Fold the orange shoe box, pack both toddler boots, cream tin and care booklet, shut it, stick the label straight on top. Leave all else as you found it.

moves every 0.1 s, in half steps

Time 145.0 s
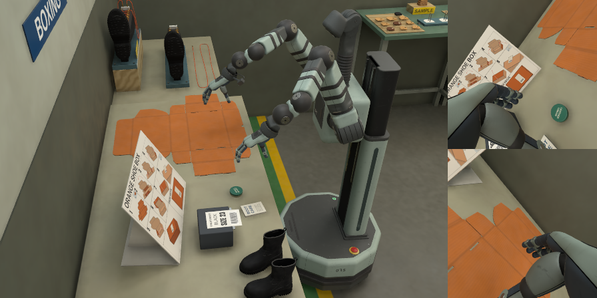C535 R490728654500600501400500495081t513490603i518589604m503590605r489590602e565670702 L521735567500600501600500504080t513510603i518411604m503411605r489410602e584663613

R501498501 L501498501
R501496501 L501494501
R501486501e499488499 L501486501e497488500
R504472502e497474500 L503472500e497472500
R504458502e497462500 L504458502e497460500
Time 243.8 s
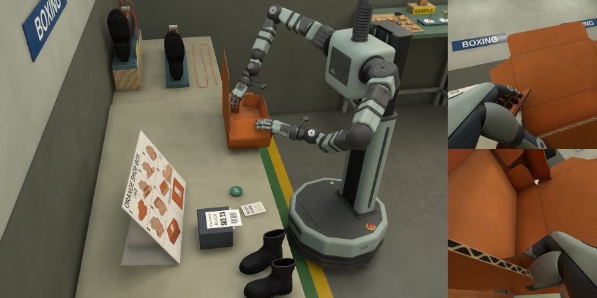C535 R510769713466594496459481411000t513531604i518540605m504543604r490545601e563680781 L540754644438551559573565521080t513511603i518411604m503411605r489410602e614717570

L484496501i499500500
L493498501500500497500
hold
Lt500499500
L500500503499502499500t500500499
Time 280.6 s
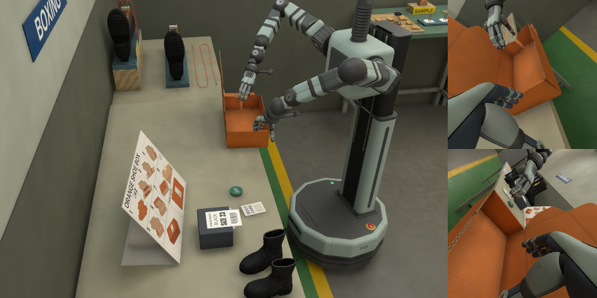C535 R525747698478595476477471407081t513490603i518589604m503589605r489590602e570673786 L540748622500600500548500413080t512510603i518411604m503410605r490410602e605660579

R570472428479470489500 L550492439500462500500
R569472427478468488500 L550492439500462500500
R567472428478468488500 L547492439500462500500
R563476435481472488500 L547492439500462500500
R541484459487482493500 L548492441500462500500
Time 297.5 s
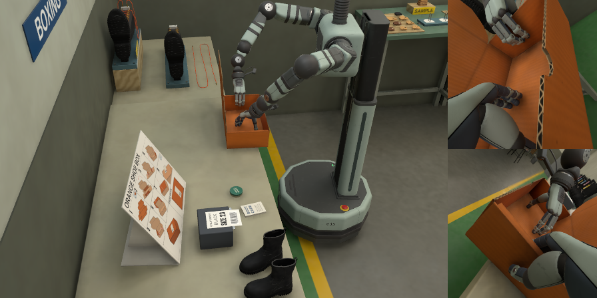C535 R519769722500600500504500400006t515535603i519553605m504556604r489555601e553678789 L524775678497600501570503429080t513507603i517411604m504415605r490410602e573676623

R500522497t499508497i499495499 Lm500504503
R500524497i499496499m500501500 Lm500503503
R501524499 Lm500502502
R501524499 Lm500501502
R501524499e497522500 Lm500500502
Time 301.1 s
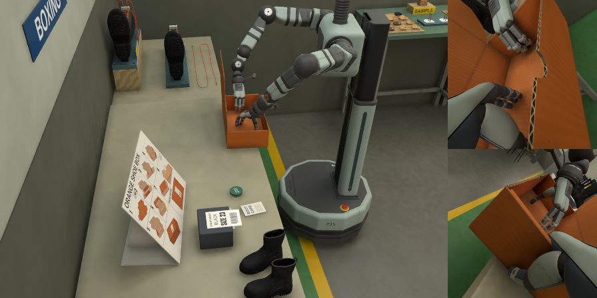C535 R519775721498600499504499400008t514533603i518550604m504557604r489554601e552683788 L524776678498600501570502428080t513508602i517411604m503407604r490410602e572676624

Rt500499500i500501500r500501500 Lm500514503
Rm500501500
Rt500500499i500502500m500502500r500502500 Lm500515503
Rt500500499i500502500r500502500 Lt503498501m500515502
Rt500498499i500504500m500505500r500505500 Lm500516502
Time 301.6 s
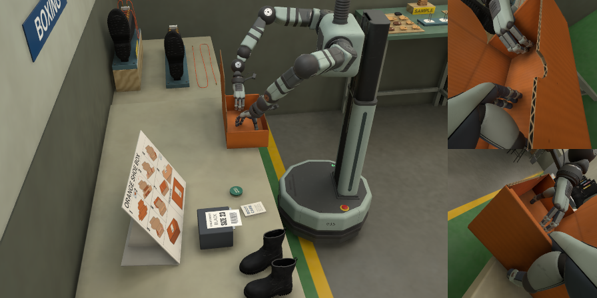C535 R518775721498600499504499400013t514529604i518552604m504558604r489556601e552683788 L524776678497600501570503428080t513508602i517411604m503408605r490410602e572676624

Rt500488500i500509500m500508500r500508500
Rt499485501i500508501m500507501r500506501 Lm500515502
Rt499488501i500507501m500504501
Rt499495501m500500501
Rm500498500 Lt502498500m500512502
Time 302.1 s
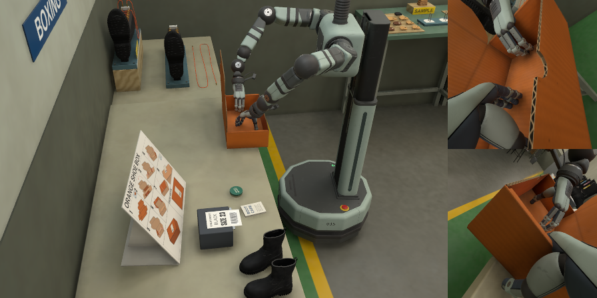C535 R518775720498600499504499400035t513516604i518561605m504566605r489563602e552683788 L524776678497600502570503428080t514508603i517411604m504412605r490410602e573676624

Rt500501500m500497500 Lm500511502
Lm500509502
R504528510
R504514510 Lm499507502
R503502509
R503494506 Lt501499500m499506502
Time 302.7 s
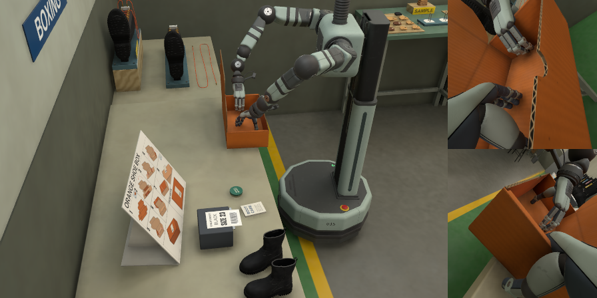C535 R519774721499600500504500400033t513516604i518562605m504563605r489563602e552682788 L524775678497600502569504428080t514508602i517411604m504414605r490410602e573676623

R503472506 Lm498505502
R503434503 Lm498504502
R500406500496504498500 Lt500498500m498503502
R497404503490510493500 Lm498502502
R494418505485516484500e513476546 Lt499498500m498501502
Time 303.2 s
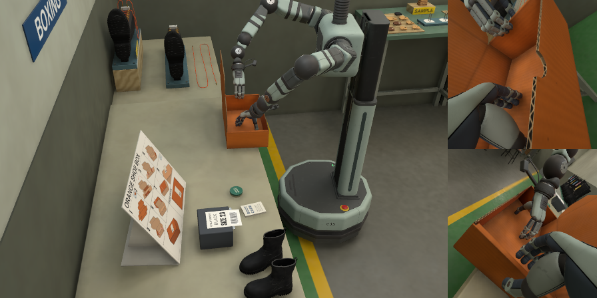C535 R519756722503600496499496400033t513516604i518562605m504563605r489563602e555671793 L525775678497600502569504428080t514507602i517411604m504414605r490410602e573676623

R491438508482522481500e508500550 Lm498500502
R491456511481526480500e506512550
R493468510478526480500e506516547 Lm498499502
R493474510478526480500e506520544 Lm498499502
R493478510478526480500 Lm498498502
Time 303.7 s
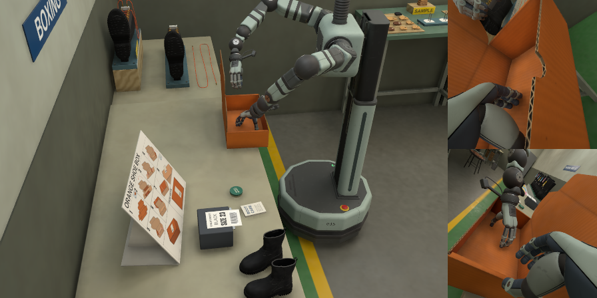C535 R517745724517596476474481405033t513516604i518562605m504563605r489563602e557673805 L525775678497600502570504428080t514507602i517411604m503414606r490410602e574676623

R491478511478526480500 Lm498497502
R491482511479526481500 Lm498497501
R491482511479526481500 Lm498496501
R493482510478524480500
R493482510478524480500 Lm498495500
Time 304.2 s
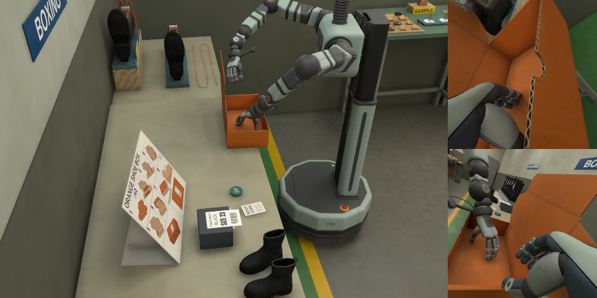C535 R516739725526585453449471419033t513516604i518562605m504563605r489563602e559679816 L525775678497600503570504428080t513506602i517411604m503413606r490410602e574676623

R493484510479526478500 Lm498494500
R493484510481526480500
R493482510479526481500 Lt499500501m498493500
R494484508479526481500
R493484510478526480500 Lm498492499
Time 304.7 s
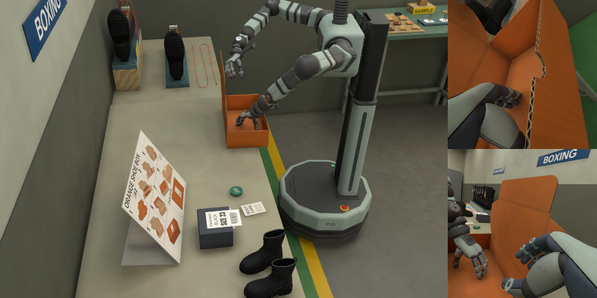C535 R514734727526569433427469439033t513516604i518562605m504563605r489563602e563685824 L525775678497600502570504428080t513506603i517411604m503413606r490410602e574676623

R491482508478526480500
R493480507479526481500 Lm498492499
R493482507479524481500
R494482505478524480500 Lt499499500m499496500
R493482504478526480500 Lm500498500
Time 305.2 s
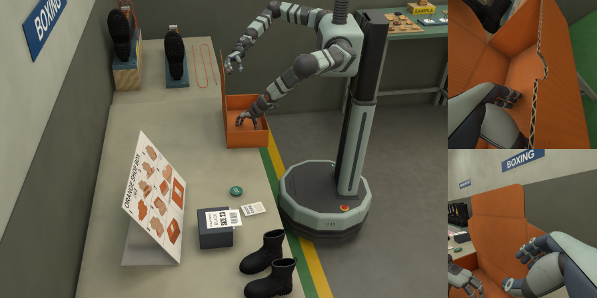C535 R512728729520550416410475464033t513516604i518562605m504563605r489563602e567690830 L525776678498600501570502429080t513507603i517411604m502405604r490410602e573676624

R493480504479526481500 Lm500501501
R493480504481526480500e511520512 Lm501502501
R491480503481526480500 Lm501503501
R491480503479526481500 Lm501504501
R490478501479526481500 Lm501505502
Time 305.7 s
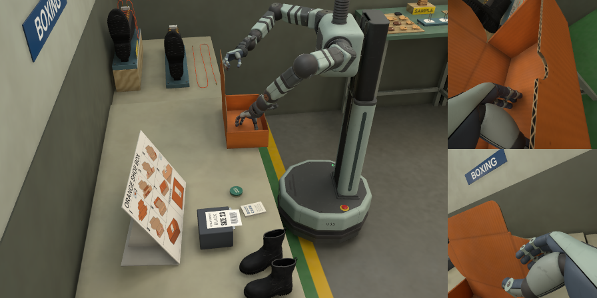C535 R509722729506531405401487490033t513516604i518562605m504563605r489563602e570694834 L524776678498600501570502429080t514507603i517411604m502405604r490410602e573675624

R490478501478526480500 Lm501506502
R489478500478526480500 Lt498499500m501507502
R489478500479526481500 Lm501508502
R490480498479524481500 Lm501509502
R492478497479524481500 Lm501509502
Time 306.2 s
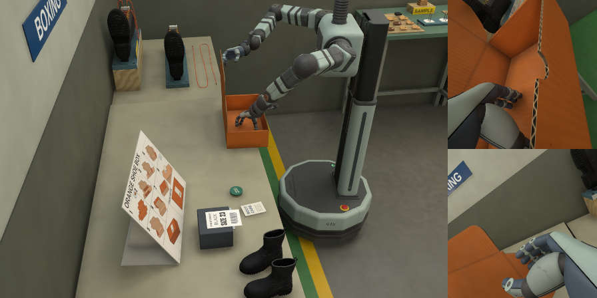C535 R506716730487513402401506513033t513516604i518562605m504563605r489563602e570695834 L524776678498600501570502429080t514508603i517411604m503406604r490410602e573675624

R490478498479526481500 Lm501510502
R490476498479526481500 Lt497498500m501511503
R490476498479526481500 Lm502512503
R493480496478522471500
R495488494477512450500e490476490 Lm502513503
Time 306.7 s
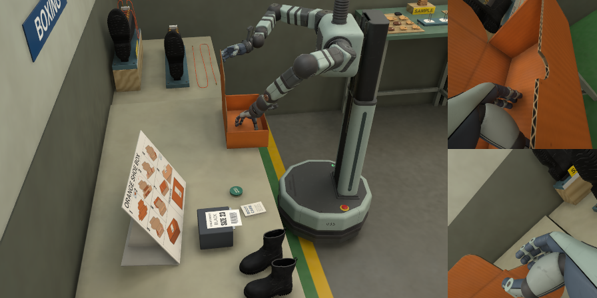C535 R503710729469500405409527530033t513516604i518562605m504563605r489563602e568694832 L524776678498600501570502429080t514508602i517411604m503406604r490410602e573676624

R497496497474504431500e493460493 Lm502514503e497512500
R499498501470500416500 Lt496498500m501515502
R500500500467500404500 Lm501515502
R500500500465500396500 Lm501516502
R500504500465500393500e485490478
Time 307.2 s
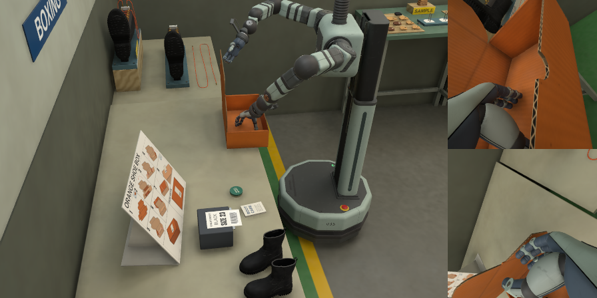C535 R503709729467500405464593512033t513516604i518562605m504563605r489563602e566684828 L524776678498600501570503429080t514508602i517411604m503410604r490410602e573676623

R500502500463500394500
R500502497463500394500 Lm501513503
R500500497463500394500
R503502497462498396500
R485504490473498421500 Lt497498500m501510502
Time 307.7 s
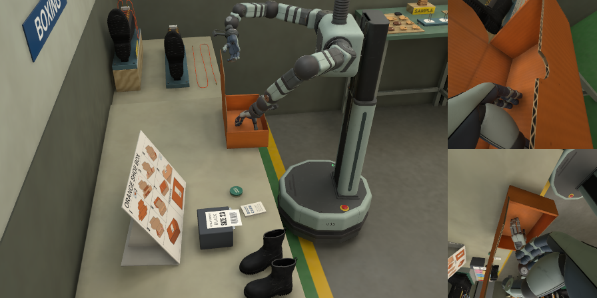C535 R502710729467500406554582481033t513516604i518562605m504563605r489563602e561686820 L524775678497600502570504429080t513508602i517411604m503413605r490410602e574676623

R455506476487500463500
R454504472 Lm501509502
R476502484 Lt498498500m501508502
hold
R500500503 Lm501508502
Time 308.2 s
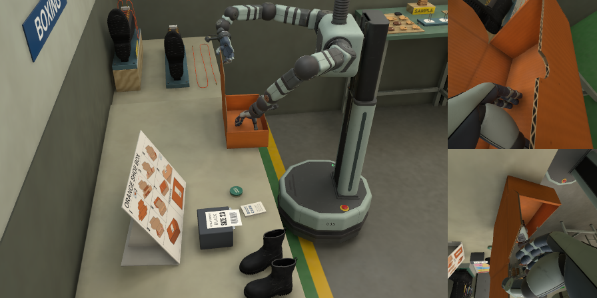C535 R495710725467500406561577479033t513516604i518562605m504563605r489563602e556685809 L524775678497600502570503429080t512507602i517411604m504412605r490410602e574676623

R500500503500500500500 Lt498499500m501507502
hold
Lt499499500
Lm501506502
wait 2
Lm501505502
Lt499499500
hold
Lt500499500m500504502
hold
Lm500504502
hold
Lm500503502
hold
Lt501500501
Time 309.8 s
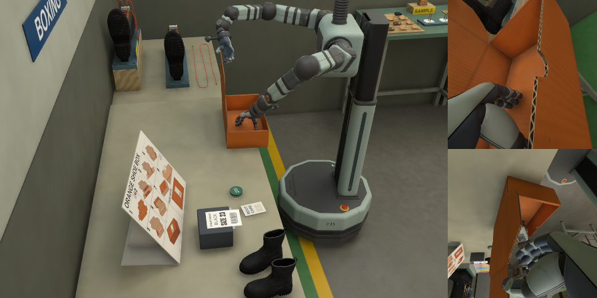C535 R495710726467500406561577479033t513516604i518562605m504563605r489563602e556685809 L524775678497600502570504429080t512507602i517411604m504411606r490410602e574677622

R500502483
R498502460500498503500 Lm500502501
R499502446
R499500443503498503500
R504498458505498511500 Lm500501501
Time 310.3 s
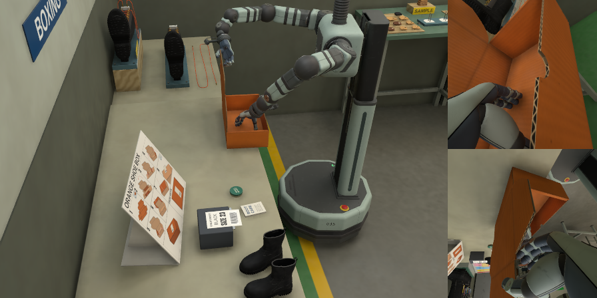C535 R495711718468500405560577480033t513516604i518562605m504563605r489563602e554685802 L524775678497600502570503429080t513507603i517411604m504412606r490410602e574676623

R508498479508498526500
R513498496509500533500 Lt501500500m500500501
R514498500512500536500
R513498499512498536500
R511498498512498536500
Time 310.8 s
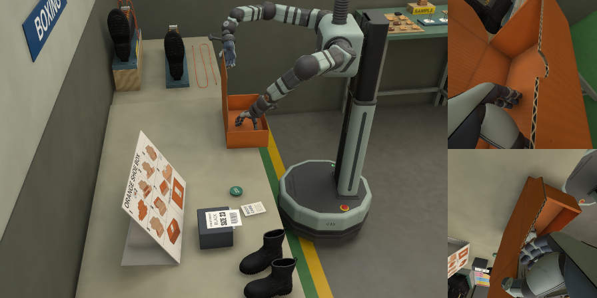C535 R498710713470500405536592488034t514516604i517563605m504563605r489563602e555683807 L524775678497600501570503429080t513506603i517411604m504411605r490410602e574676623

R513498496512498536500 Lt502500500m500500501
R513498496513498537500t497500500
R513500496512498539500t495500500 Lm500499501
R513500493512500539500t493500500e505500514
R513500493512500539500t491500500i502498500e504502510
